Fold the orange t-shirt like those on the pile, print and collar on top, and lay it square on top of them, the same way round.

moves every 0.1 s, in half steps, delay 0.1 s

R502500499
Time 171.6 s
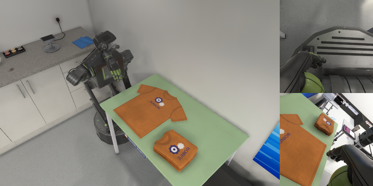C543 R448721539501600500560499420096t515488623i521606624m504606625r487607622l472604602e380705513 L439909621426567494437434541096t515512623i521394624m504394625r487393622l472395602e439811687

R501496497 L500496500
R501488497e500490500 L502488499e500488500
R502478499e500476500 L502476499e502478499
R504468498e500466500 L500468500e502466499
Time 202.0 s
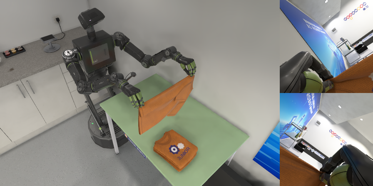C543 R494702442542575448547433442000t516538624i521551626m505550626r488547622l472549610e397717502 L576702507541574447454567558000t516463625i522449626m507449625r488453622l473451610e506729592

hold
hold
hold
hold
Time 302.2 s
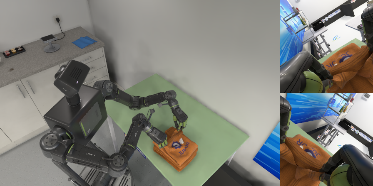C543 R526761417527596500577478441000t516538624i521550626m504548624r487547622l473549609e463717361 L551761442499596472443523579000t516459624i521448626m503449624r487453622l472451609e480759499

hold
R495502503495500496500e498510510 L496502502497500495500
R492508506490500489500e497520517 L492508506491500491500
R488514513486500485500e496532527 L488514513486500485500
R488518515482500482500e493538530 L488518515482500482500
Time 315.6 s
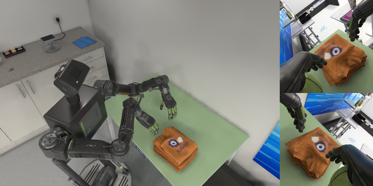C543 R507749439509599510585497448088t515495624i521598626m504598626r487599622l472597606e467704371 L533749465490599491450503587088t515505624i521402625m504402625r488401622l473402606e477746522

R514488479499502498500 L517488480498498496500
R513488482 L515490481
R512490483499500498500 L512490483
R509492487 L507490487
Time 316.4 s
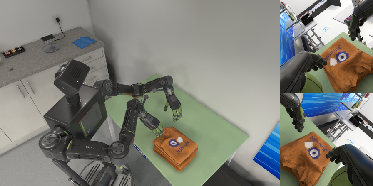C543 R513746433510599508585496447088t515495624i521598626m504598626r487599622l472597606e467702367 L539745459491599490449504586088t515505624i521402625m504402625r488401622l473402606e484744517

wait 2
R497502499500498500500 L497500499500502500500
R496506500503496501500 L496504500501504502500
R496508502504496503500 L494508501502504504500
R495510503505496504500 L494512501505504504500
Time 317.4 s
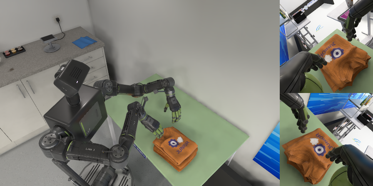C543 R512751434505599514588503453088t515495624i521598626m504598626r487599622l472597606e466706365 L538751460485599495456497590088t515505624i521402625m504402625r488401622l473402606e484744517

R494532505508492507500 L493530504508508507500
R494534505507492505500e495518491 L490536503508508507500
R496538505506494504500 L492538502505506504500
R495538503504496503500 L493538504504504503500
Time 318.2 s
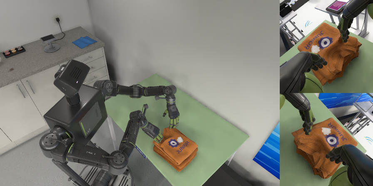C543 R511768437498598521591511461088t515495624i521598626m504598626r487599622l472597606e464715362 L536767462478598503463489592088t515505624i521402625m504402625r488401622l473402606e481747518

R497528499e491534505 L496528502
R497522499 L496524502
R497518499 L497518499
R497512499e494520505 L496512497
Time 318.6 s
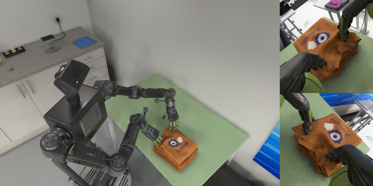C543 R510774437498598521591511461088t515495624i521598626m504598626r487599622l472597606e462722363 L536774462479598503463489592088t515505624i521402625m504402625r488401622l473402606e478749518

R497506499
Rm500501500r500499500 L497500499
Lm500499500
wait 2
L497494499
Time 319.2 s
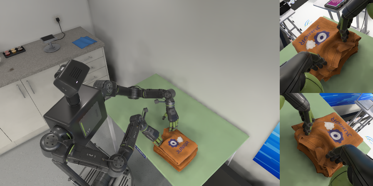C543 R510775437498598521591510461088t515495624i521598626m504598625r487599622l472597606e462725363 L536775462479598503463489592088t515505624i521402625m504402625r488401622l473402606e478750518

R497498499 L497490499
R496498497 L499490498
R494498496 L499490498
R493500495 L497492499
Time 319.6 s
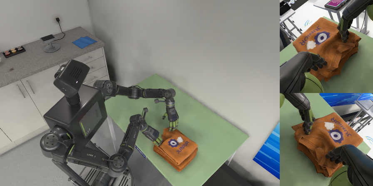C543 R510775437498598521591510461088t515495624i521598626m504598625r487599622l472597606e462725363 L536774462479598503463489592089t515505624i521402625m504402625r488401622l473402606e478749518

R492500493m500501500
R492498493
R492498493 L497496499
R492500493m499500500
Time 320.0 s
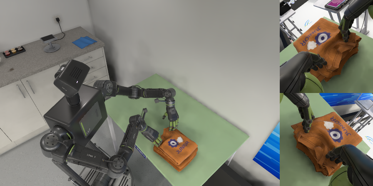C543 R509775436498598521591510461089t515495624i521598626m505599625r488599622l472597606e461725362 L536773462479598503463489592089t515505624i521402625m504401625r488401622l473402606e478749518

R493500495
R493498495
hold
Rm498499500
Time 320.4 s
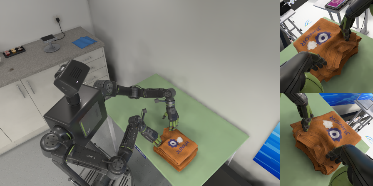C543 R508775435498598521591510461089t515495624i521598626m505600625r488599622l472597606e461725361 L536773462479598503463489592089t515505624i521402625m504401625r488401622l473402606e478749518

R496500497
hold
hold
Rm499499500
R497498499
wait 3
L497500499
Rm500499501 L497502499
R496498500 L497504499
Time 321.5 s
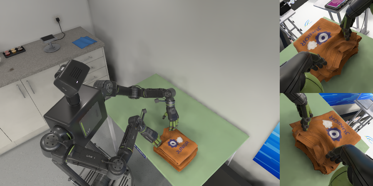C543 R508775434498598521591510461088t515495624i521598626m504599625r488599622l472597606e461725361 L536773462479598503463489592089t515505624i521402625m504401625r488401622l473402606e478749518

R494498501 L497504499
R493498504 L498502501
R491498505m499498500 L499500503
R491498505 L500498504
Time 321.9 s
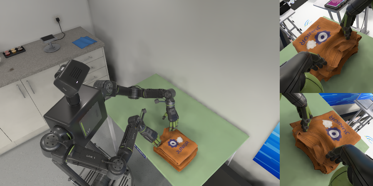C543 R508775435498598521591510461089t515495624i521598626m504599626r487599622l472597606e461725361 L536775462479598503463489592089t515505624i521402625m504401625r488401622l473402606e478749518

R491498505 L500498504
R493498504m500498500 L500498504
R493498504 L500498504m499501500
R491496505 L500496504
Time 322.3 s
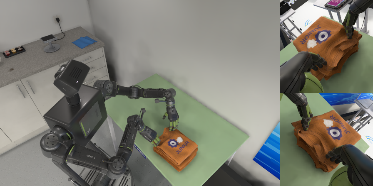C543 R507775436498598521591510461088t515495624i521598626m503598625r487599622l472597606e461725361 L536775463479598503463489592089t515505624i521402625m504401625r488401622l473402606e478749518

R491494505 L500494504
R495490503 L499490503m500501500
R496482502m501500500 L498484501
R498474501 L498474501
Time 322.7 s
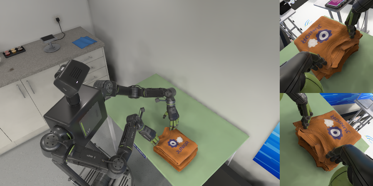C543 R505774437498598521591511461088t515495624i521598626m503597625r487599622l472597606e461725362 L537774464479598503463489592089t515505624i521402625m504401625r488401622l473402606e478749518

R497470499m500501500 L497468499
R498468496m500501500 L496468497
R500468496 L496468497
R502464495e506478499 L498460496
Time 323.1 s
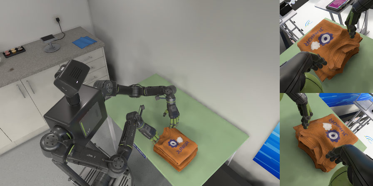C543 R505768437498598521591511461088t515495624i521598626m504598625r487599622l472597606e462723362 L537768464479598503463489592089t515505624i521402625m504402625r488401622l473402606e480747519

R504458494e508470498 L499454494e516490492
R507454492e510460497 L501452493499498498500e519490493
R509454491499502498500e513452498 L500452491e518480504
R511456490495506496500e511454504 L502454490495496496500e512472514
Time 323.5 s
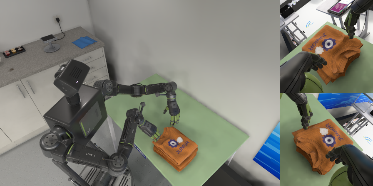C543 R507760436498598521591511461088t515495624i521598626m504598625r487599622l472597606e464717361 L537760463479598503462489592089t515505624i521402625m504402625r488401622l473402606e483744518

R512460489493508495500e509452509 L505456488492492493500e505480511
R512466489492510493500e509448509 L504464487491490491500
R512470487491510491500e507462514 L506468486491490491500
R512472487491510491500e505476513 L506472486491490491500
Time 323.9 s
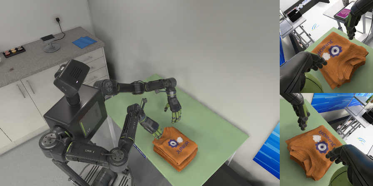C543 R510751433503599517589505455088t515495624i521598626m504598625r487599622l472597606e466706362 L539751461484599497457496590089t515505624i521402625m504402625r488401622l473402606e485740520

R511476490492510493500e505482518 L504476487491490491500
R509482491493510495500e504486516 L504482489494490492500
R505486493495506496500 L503486492495492494500
L500492496
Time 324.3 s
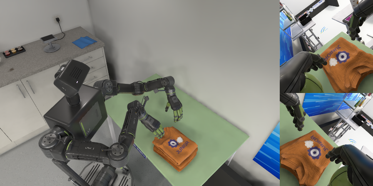C543 R513747431509599510586498448088t515495624i521598626m504598625r487599622l472597606e467701365 L541746458491599490451504587089t515505624i521402625m504402625r488401622l473402606e485741519

R499498498499502498500
hold
hold
R489494492496498497500t500494499i500506499m500506500r500506500l500506497 L497496504498498496500t500505500i500495500m500494500r500495500l499495498
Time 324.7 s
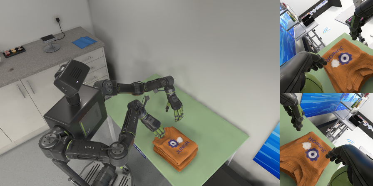C543 R514746431510599509585496447088t515495624i521598626m504598625r487599622l472598606e467701365 L541745457492599489449506586089t515505624i521402625m504402625r488401622l473402606e484742519

R480492483493496495500t500493499i500508499m500508500r500507500l500507496 L500492509496494493500t500507499m500492500r500492500l499493496
R476490474491494491500r500507500 L499490512495492491500i500494499
R473490473491494491500 L500492513493492490500l500497498
R472490472489494492500 L503492514493490490500
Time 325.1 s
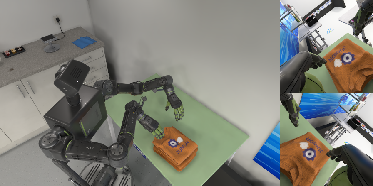C543 R511745427514599505586490449096t515488623i521605624m504605625r487605622l473602603e466699362 L542744459496599486447510584096t515511623i521396625m504395625r488394622l472396602e482742521

R475488472489494492500 L503492514493490490500
R477490476492494493500 L502492513493492490500
R478492480493496495500 L501494511496494493500
R487494488495498496500e499490498 L498494505498496496500
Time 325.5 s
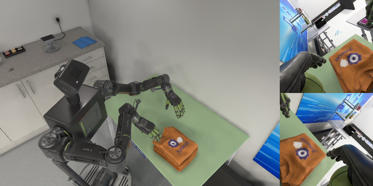C543 R506743421520598498587481454096t515488623i521604625m504606625r487607622l473602604e465697357 L543743462505598480442519579096t515512623i521395624m504394625r488393622l472396602e477745523

Re500488500
hold
hold
hold
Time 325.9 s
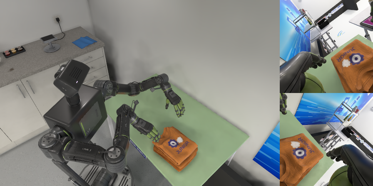C543 R505743420522597497587479456096t515488623i521604625m504606625r487607622l473602604e465696356 L543743463507598479441521578096t515512623i521395624m504394625r488393622l472396602e476746523

B492501500
B477502500
R490496503 B462503500
B451503500
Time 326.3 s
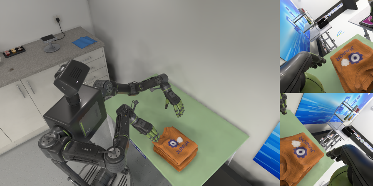C543 R503743421521598497587480455096t515488623i521604625m504606625r487607622l473602604e461695358 L542743464506598480441520578096t515512623i521395624m504394625r488393622l472396602e473746525

B445504500
B446504499
B453504499
B464503500
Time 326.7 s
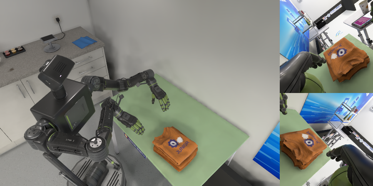C543 R480742434523597496587478456096t515488623i521604625m504606625r487607622l473602604e441695370 L518742477507598479441521578096t515512623i521395624m504394625r488393622l472396602e453746537

B477502500
hold
hold
hold
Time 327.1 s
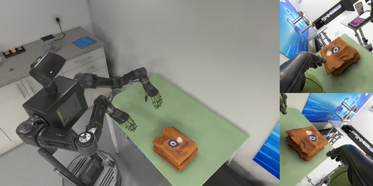C543 R471742439522597496587478455096t515488623i521604625m504606625r487607622l473602604e431696375 L509742482507598479441521578096t515512623i521395624m504394625r488393622l472396602e444746542

hold
hold
hold
hold
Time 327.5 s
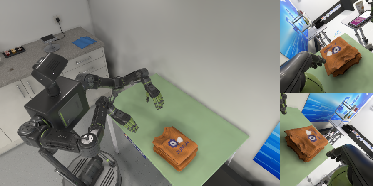C543 R473743438522598497587479455096t515488623i521604625m504606625r487607622l473602604e432696375 L511743481507598479441520578096t515512623i521395624m504394625r488393622l472396602e444746542

hold
hold
R499498498
hold
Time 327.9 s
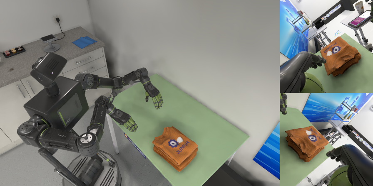C543 R472743439522597497587479455096t515488623i521604625m504606625r487607622l473602604e432696375 L511743481507598479441521578096t515512623i521395624m504394625r488393622l472396602e444746542

hold
hold
hold
hold
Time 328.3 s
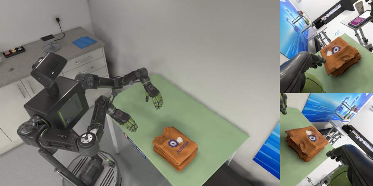C543 R472743439522598497587479455096t515488623i521604625m504606625r487607622l473602604e432695375 L511743481507598479441521578096t515512623i521395624m504394625r488393622l472396602e444746542

hold
hold
hold
hold
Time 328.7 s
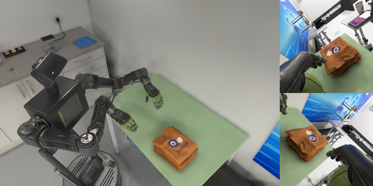C543 R472743439522598497587479455096t515488623i521604625m504606625r487607622l473602604e432695375 L511743481507598479441521578096t515512623i521395624m504394625r488393622l472396602e444746542

hold
hold
hold
hold
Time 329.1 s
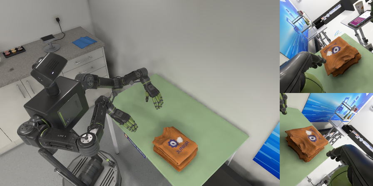C543 R472743439522598497587479455096t515488623i521604625m504606625r487607622l473602604e432695375 L511743481507598479441521578096t515512623i521395624m504394625r488393622l472396602e444746542

done
